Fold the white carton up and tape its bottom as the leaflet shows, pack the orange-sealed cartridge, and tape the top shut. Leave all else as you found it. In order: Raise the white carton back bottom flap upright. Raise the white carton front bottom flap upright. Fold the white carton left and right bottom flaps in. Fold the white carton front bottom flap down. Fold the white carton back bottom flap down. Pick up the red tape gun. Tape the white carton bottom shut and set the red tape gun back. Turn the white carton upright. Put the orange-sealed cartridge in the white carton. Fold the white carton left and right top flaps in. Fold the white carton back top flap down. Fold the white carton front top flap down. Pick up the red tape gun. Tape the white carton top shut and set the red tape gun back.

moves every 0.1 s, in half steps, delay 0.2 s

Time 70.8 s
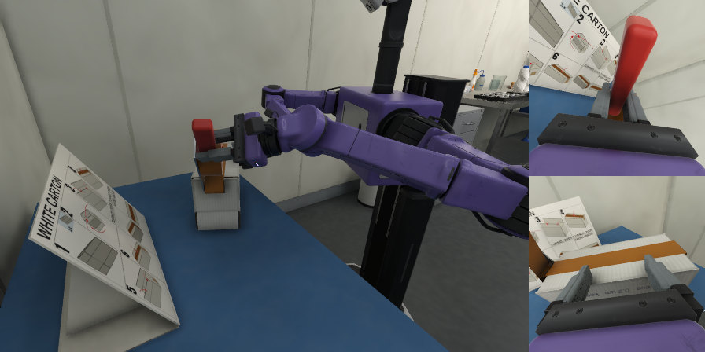C525 R476574451404527491491500600094e510545537 L468547378404522517494425566026e596549333

L495492536491500498500
L493476555479502497500
L493466562475502498500
L492468556479502497500
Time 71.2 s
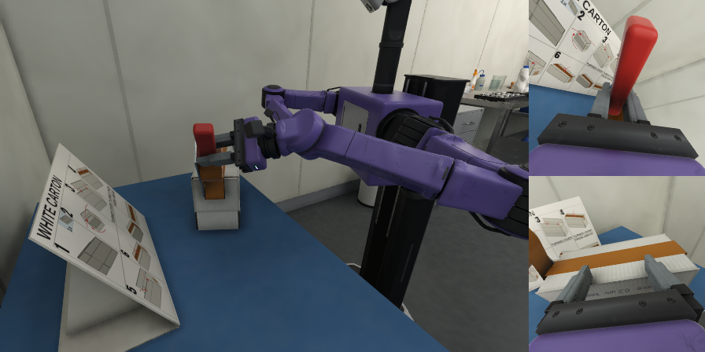C525 R476574451404527491491500600094e510545537 L468548381404525514493431572027e592547333

L494480541489500499500
hold
hold
hold
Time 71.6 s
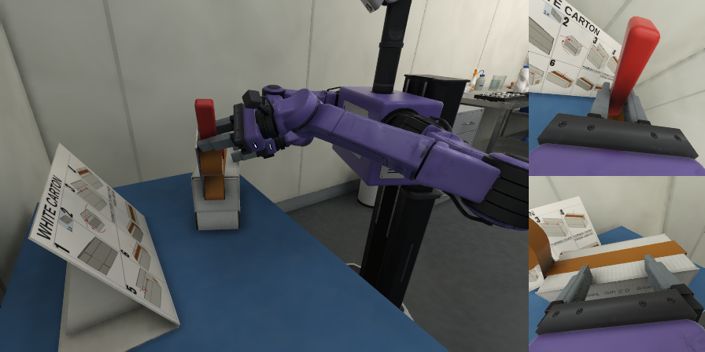C525 R476574451404527491491500600094e510545537 L467543388405528510492443582027e586544334

hold
L497502503
L499504494513502501500
R499514502502498491500 L500508477515500500500
R497504503501494489500 L502508460515500500500
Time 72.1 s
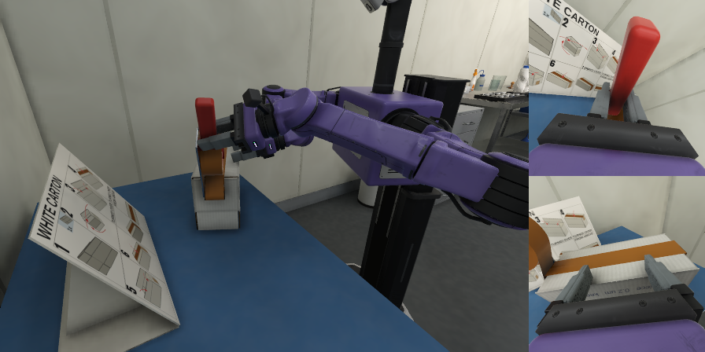C525 R476574451404527491491500600094e510545537 L467544387405528511492442581027e587544334

R492488502502488485500 L502498452510500499500
R486468502505480480500e510466549 L502482452506500500500
R477450498507464480500e519462576 L502450468502500501500
R468442496509450477500e528464594 L505422486496500501500
